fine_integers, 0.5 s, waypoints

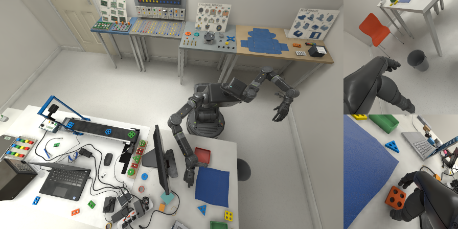R 726 -351 23, 0 0 -100, 98 -18 0, 64, tips 15 7 124, 24 87 125, 6 87 125, -10 40 66, -21 40 60. L 248 472 73, 0 0 -100, -91 42 0, 96, tips 15 12 123, 21 -106 124, 4 -106 125, -13 -107 122, -28 -104 102. Base. Camera 760 -459 1163, -47 -1 -88, 5 100 -3
72629,-35076,2327,-24082,-20114,6,6441,1495,720,12440,2377,8664,12546,606,8659,12536,-981,4006,6630,-2110,3958,5956,24769,47190,7276,-16850,26461,-25,9600,1505,1202,12308,2109,-10568,12423,399,-10621,12530,-1253,-10689,12155,-2814,-10438,10222,0,0,0

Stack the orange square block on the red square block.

72566,-35074,1454,-24090,-20118,-9,6042,1495,1020,12440,2377,8364,12546,600,8370,12531,-986,4003,6562,-2087,3960,5969,24748,47200,7282,-16849,26454,-29,9600,1505,1200,12308,2109,-10566,12423,399,-10620,12530,-1253,-10689,12154,-2814,-10438,10222,-1,0,2
